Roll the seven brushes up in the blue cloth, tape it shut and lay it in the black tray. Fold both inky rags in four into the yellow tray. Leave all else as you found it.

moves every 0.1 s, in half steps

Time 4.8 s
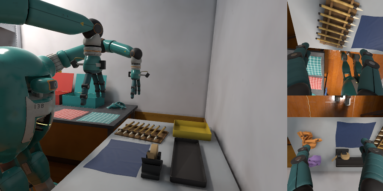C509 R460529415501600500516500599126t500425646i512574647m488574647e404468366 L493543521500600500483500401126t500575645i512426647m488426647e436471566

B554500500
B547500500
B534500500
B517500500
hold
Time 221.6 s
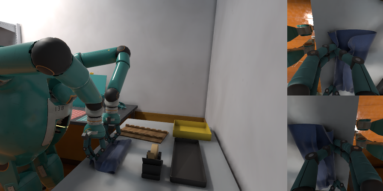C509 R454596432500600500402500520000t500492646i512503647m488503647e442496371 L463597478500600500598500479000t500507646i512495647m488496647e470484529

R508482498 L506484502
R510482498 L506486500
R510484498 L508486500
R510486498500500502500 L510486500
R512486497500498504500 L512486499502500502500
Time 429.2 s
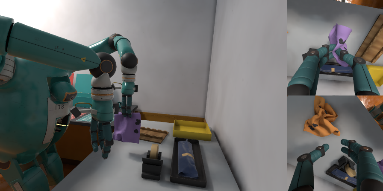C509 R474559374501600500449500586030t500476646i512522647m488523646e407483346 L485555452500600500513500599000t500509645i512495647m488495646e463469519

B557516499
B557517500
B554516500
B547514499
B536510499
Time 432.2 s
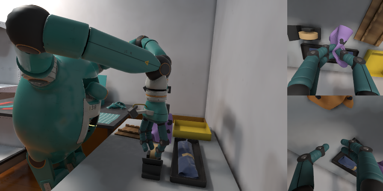C509 R511559378500600500449500586030t500476646i512522647m488523646e443483350 L521555456500600500513500599000t500509645i512495647m488495646e500469523

hold
hold
hold
L506500502
L514500507
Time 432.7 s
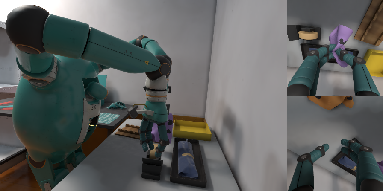C509 R511559378500600500449500586030t500476646i512522647m488523646e443483350 L522555456500600500514500599000t500509645i512495647m488495646e500470523

L526500515501502498500
L535500521499504497500
L547500524499504497500
L557500530499504496500
L560502533501504496500
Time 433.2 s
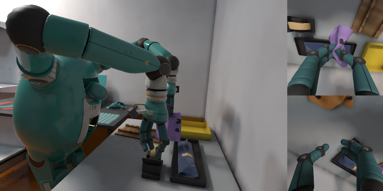C509 R511559378500600500449500586030t500476646i512522647m488523646e443483350 L534555463502600499517500599000t500509645i512495647m488495646e501472527

L564500535501504496500
L564502537499504496500
L564502537500506494500
L559504537
L553504535499504496500
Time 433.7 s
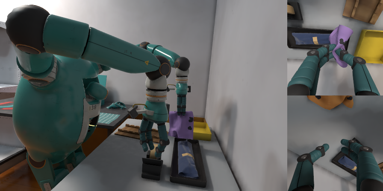C509 R511559378500600500449500586030t500476646i512522647m488523646e443483350 L551555472506600499521500598000t500509645i512495647m488495646e504477530

L548508540
L543510542499502496500
L536514544
L531516545501500496500
L527518545
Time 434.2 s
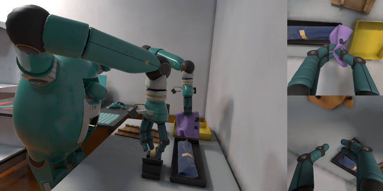C509 R511559378500600500449500586030t500476646i512522647m488523646e443483350 L562559484509600499522499597000t500509645i512495647m488495646e505481536

L525518545499500497500
L524518542
L522518541501500498500
L518522540
L512524538
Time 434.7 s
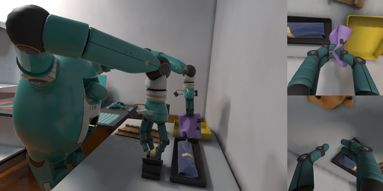C509 R511559378500600500449500586030t500476646i512522647m488523646e443483350 L567564495510599499522499597000t500509645i512495647m488495646e506485542

L509524537
L507524534
L507524534
L507526534499500502500
L508524532
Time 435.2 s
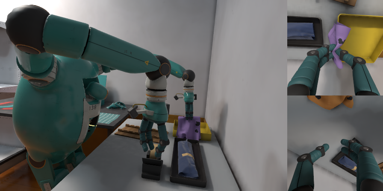C509 R511559378500600500449500586030t500476646i512522647m488523646e443483350 L569570503510600498522500597000t500509645i512495647m488495646e506489547

L508524532
L507520528502500501500
L505516523
L501512515
L501506509
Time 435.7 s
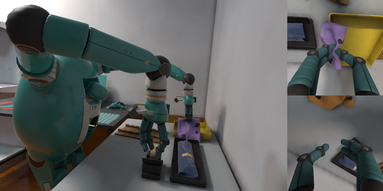C509 R511559378500600500449500586030t500476646i512522647m488523646e443483350 L571575510509600499522499597000t500509645i512495647m488495646e506492550

L501502503
hold
L500500500
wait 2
L501502503
L502506507
L504512514499500502500
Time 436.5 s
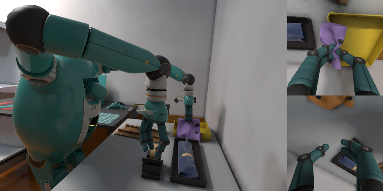C509 R511559378500600500449500586030t500476646i512522647m488523646e443483350 L571576511509600499522499597000t500509645i512495647m488495646e506493550

L505516521
L508520526
L509522530
L508520532501500503500
L508520532
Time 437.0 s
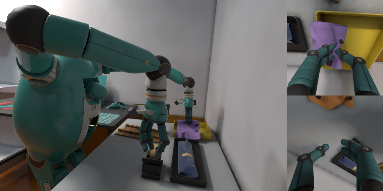C509 R511559378500600500449500586030t500476646i512522647m488523646e443483350 L573581518507600499522500597000t500509645i512495647m488495646e506497552

L508516532
L507516536
L509512537
L509512537
L509512537
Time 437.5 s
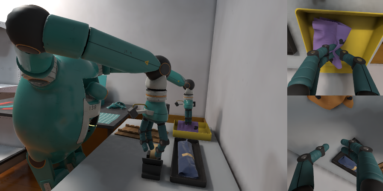C509 R511559378500600500449500586030t500476646i512522647m488523646e443483350 L575585528507600499522500597000t500509645i512495647m488495646e506501555

L507512534
L507512536
L507512534
L509512535
L508512532
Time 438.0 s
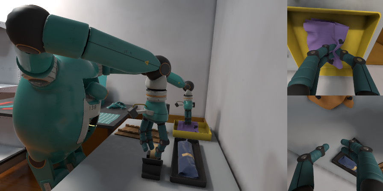C509 R511559378500600500449500586030t500476646i512522647m488523646e443483350 L578588537507600499523500597000t500509645i512495647m488495646e505505557

L506512532
L506512532
L505512529
L505510523
L503506516
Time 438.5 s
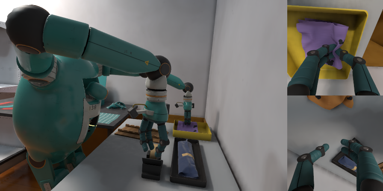C509 R511559378500600500449500586030t500476646i512522647m488523646e443483350 L579591545507600499523500597000t500509645i512495647m488495646e505509558

L502504511
hold
hold
hold
hold
L500502500
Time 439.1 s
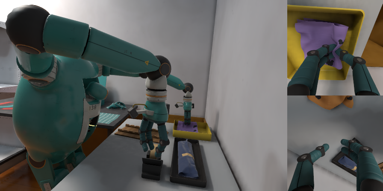C509 R511559378500600500449500586030t500476646i512522647m488523646e443483350 L580592546507600499523500597000t500509645i512495647m488495646e505510558

hold
L501506498
L501508498
L501508498
L501508498
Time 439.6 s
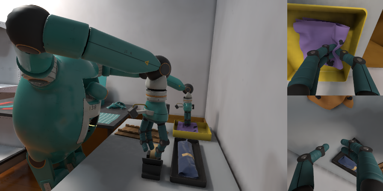C509 R511559378500600500449500586030t500476646i512522647m488523646e443483350 L580594546507600499523500597000t500509645i512495647m488495646e505511558

L498508499
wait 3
Lt500485492
Lt500491495i500506496m500505497
Lt500503498i500494499m500494499
Lt500511500i500486500m500486500
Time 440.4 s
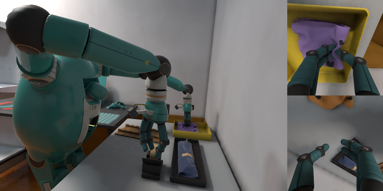C509 R511559378500600500449500586030t500476646i512522647m488523646e443483350 L579594546507600499523500597000t500510644i512493645m488493645e505511558

Lt500513501i500484501m500485501
L501500498i500488501
Lt500504501i500495501m500495501
Li500499500
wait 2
L500498500
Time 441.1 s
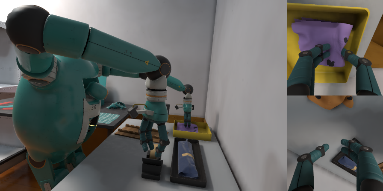C509 R511559378500600500449500586030t500476646i512522647m488523646e443483350 L580594546507600499523500597024t500521646i512480647m488480647e505511557

hold
L500498500
L500498500
L500496500
L500492500
L500486500
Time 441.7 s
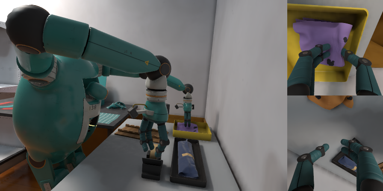C509 R511559378500600500449500586030t500476646i512522647m488523646e443483350 L579593546507600499523500597024t500521646i512480647m488480647e505510558

L500482500
L500478500
L499476497
L495474496
L488468492
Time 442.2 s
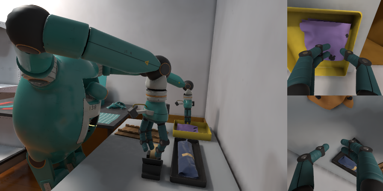C509 R511559378500600500449500586030t500476646i512522647m488523646e443483350 L579587545507600499523499597024t500521646i512480647m488480647e505506560

L482460483499500497500
L477456480
L474456476499500497500e486446523
R500500500 L474456476499500497500
L476458479
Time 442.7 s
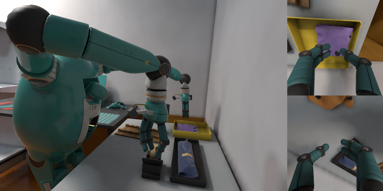C509 R511559378500600500449500586030t500476646i512522647m488523646e443483350 L573576540510600498522500597024t500521646i512480647m488480647e501493567

L482470485501500498500
L489482490
L496492494
L499496497
hold
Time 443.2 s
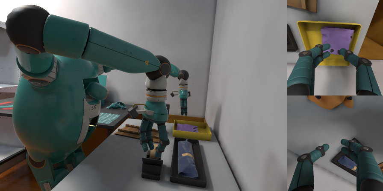C509 R511559378500600500449500586030t500476646i512522647m488523646e443483350 L570571538510599499522499597024t500521646i512480647m488480647e500488568

hold
R496502494500502500500t500501500i500499500 L497498497498504499500t500504500i500496500m500497500
R491506484500504500500m500499500 L490494492498512499500m500496500
R482512473500506500500 L482486485497520497500
R475516462500508500500 L476482479496528494500
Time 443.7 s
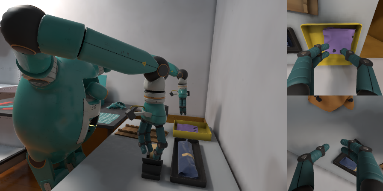C509 R509560375500600500452500587029t500476646i512522647m488523646e440484348 L568570536511599496530500595031t500525646i512477647m488477647e498487571

R471518456500512500500 L472480478496532492500
R469518454500512500500 L468480476496536494500
R470518452500512500500 L469478474496536494500
R472520452500512500500 L471480475496536494500
R470520452500512500500 L471478475496536494500
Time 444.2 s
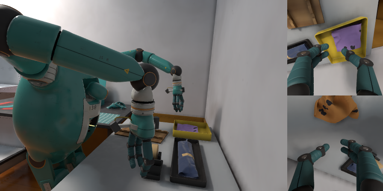C509 R501565362500600500461500592028t500476646i512522647m488522646e431486344 L560564529515598488559501581032t500525646i512476647m488476647e493483578

R470518452500512500500 L469480474496536494500
R469518454500512500500 L467478472494536494500
R473520457500510500500 L467480472492534493500
R478522461500510500500 L466482469490532492500
R481524468500508500500 L465486467486532493500
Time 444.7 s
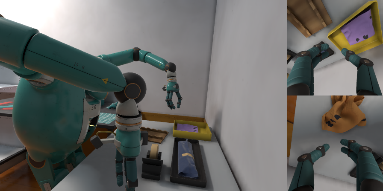C509 R493570350500600501471500596028t500476646i512522647m488522646e423487342 L551559521516596477582500557032t500525646i512476647m488476647e488481584

R484526473497506501500 L464488464483532494500
R487526476497506501500 L462490462481530493500
R487526476500506500500e498500499 L461490459479530493500
R487526476501506498500 L461490459479530493500
R488526479500506500500 L461490461479530495500
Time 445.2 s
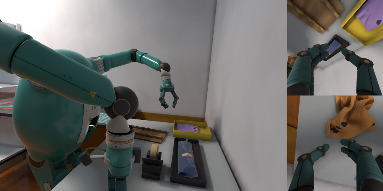C509 R489578343500600500477500597028t500476646i512522647m488522646e421488341 L541556510512589456595502532032t500525646i512476647m488476647e484484590

R488526479500506500500 L462490462479530493500
R488526479500504500500 L464492462481530493500
R488522481500504500500 L467492466483526494500
R492518487500504500500 L475494474487520495500
R495510490 L484496484492512497500e500500500
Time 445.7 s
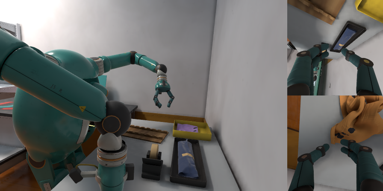C509 R486584338500600500481500598028t500476646i512522647m488522646e421490341 L531553501504580440600500507032t500525646i512476647m488476647e482487592

L494498492496506501500
hold
hold
R500500500
R500502500t500502500i500499500m500498500
R500504500t500505499i500497499
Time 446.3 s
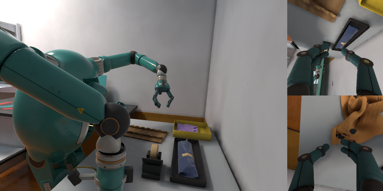C509 R486584337500600500481500598028t500477646i512521647m488522646e420490341 L531552500503579438600500505032t500525646i512476647m488476647e483487592

R500508500t500502500i500499500
R500516500t500505498i500496499m500497499
R500522500t500499500i500500501m500499500
R498524499
R499522497
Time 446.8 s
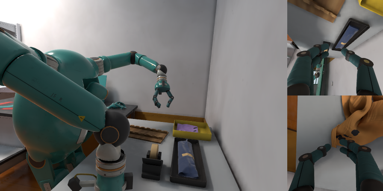C509 R486588337500600500481500598022t500480645i512519647m488520646e422491341 L531553500503579438600500505032t500525646i512476647m488476647e483487592

R499520497i500501500
R501518498
R501516498
R500514500
R500510500
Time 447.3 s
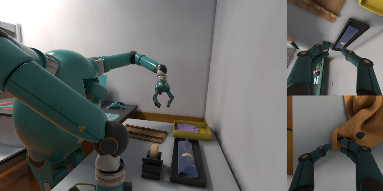C509 R486594337500600500481500598024t500479645i512520647m488520646e424493341 L531553500503579438600500505032t500525646i512476647m488476647e483487592

hold
R500502500
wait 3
Rt500504500i500494499m500496500
hold
Rt500504500i500494500m500496500
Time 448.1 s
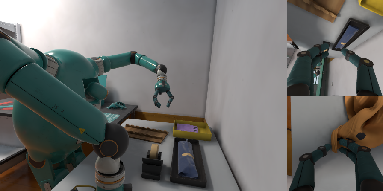C509 R486594337500600500481500598018t500481645i512517646m488517646e424494341 L531553500503579438600500505032t500525646i512476647m488476647e483487592

Rt500504500i500495500m500496500
Rt500504500i500496500m500496500
Rt500504500i500495500m500496500
Rt500504500i500495500m500496500
Rt500504500i500495500m500496500
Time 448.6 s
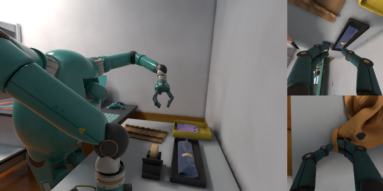C509 R486594337500600500481500598007t500487645i512510647m488512646e424494341 L531553500503579438600500505032t500525646i512476647m488476647e483487592

Rt500504500i500495500m500496500
Rt500504500i500495500m500496500
Rt500504500i500495500m500496500
Rt500504500i500495500m500496500
Rt500505500i500495499m500495500
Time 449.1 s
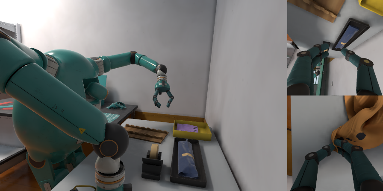C509 R486594337500600500481500598000t500491646i512505648m488507646e424494341 L531553500503579438600500505032t500525646i512476647m488476647e483487592

Rt500506500i500495499m500495500
Rt500502499m500495500
Rt500506497i500493497m500496498
Rt500512494i500488495m500492496
Rt500518492i500485493m500489494
Rt500518491
Ri500484493m500489495
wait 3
R500498500
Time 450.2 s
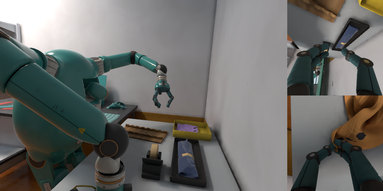C509 R486594337500600500481500598000t500493646i512505648m488502646e424494341 L531553500503579438600500505032t500525646i512476647m488476647e483487592

R498494499
R497492501500502500500
R499488504
R499484504500502500500
R496480505500502500500
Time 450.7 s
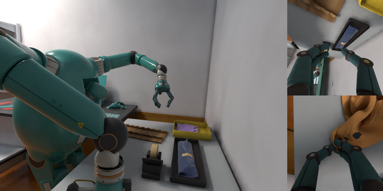C509 R485591337500600500483500599000t500493646i512505648m488502646e423493340 L531553500503579438600500505032t500525646i512476647m488476647e483487592

R496476507500504500500
R493470508500506500500
R492464510500508500500
R491458514500510500500
R488452515499512502500
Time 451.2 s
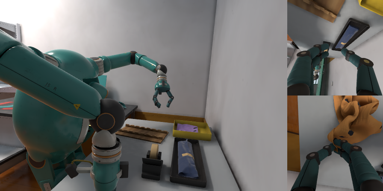C509 R483582340500600500490500600000t500493646i512505648m488502646e417489340 L531553500503579438600500505032t500525646i512476647m488476647e483487592

R488448515500514500500
R490446518500516500500
R489444520500518500500
R488442521502520501500
R493438521502520501500
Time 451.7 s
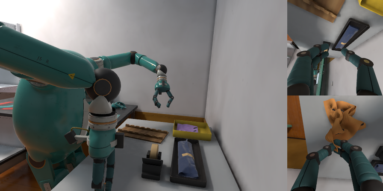C509 R480566346500600500507500600000t500493646i512505648m488502646e409485341 L531553500503579438600500505032t500525646i512476647m488476647e483487592

R495438520499522502500
R497438520499522502500
R499436521500522500500
R501436522500524500500
R505436521500524500500
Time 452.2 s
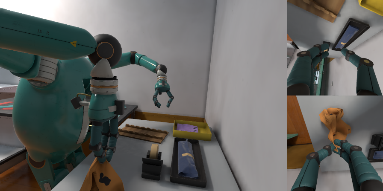C509 R480549351500600500528500596000t500493646i512505648m488501646e406482342 L531553500503579438600500505032t500525646i512476647m488476647e483487592

R509436522502524501500
R514434522500526500500
R516436520500526500500
R518436521499526502500e521482507
R519438524499526502500
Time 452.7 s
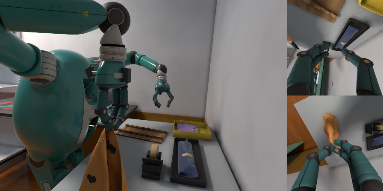C509 R484531357500600500550500587000t500493646i512505648m488501646e410479342 L531552500503579438600500505032t500525646i512476647m488476647e483487592

R521438524500526500500
R521444524502526501500
R526442524500526500500
R528444524500526500500
R527446526500526500500
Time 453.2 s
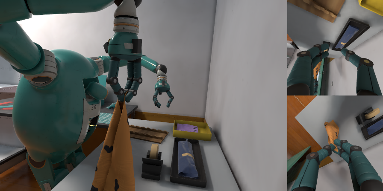C509 R490516364500600500569500572000t500493646i512505648m488501646e418475345 L531553500503579438600500505032t500525646i512476647m488476647e483487592

R528448524500526500500
R526454524500522500500
R524460521500520500500
R521466518500518500500
R518470515500514500500
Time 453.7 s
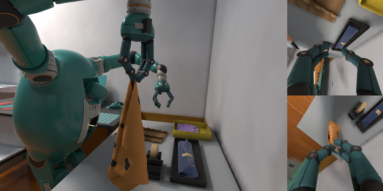C509 R497504369500600500582500557000t500493646i512505648m488501646e428471349 L531553500503579438600500505032t500525646i512476647m488476647e483487592

R515476512500512500500
R511480510500510500500
R508486507498508499500
R507490504
R503496503500502500500
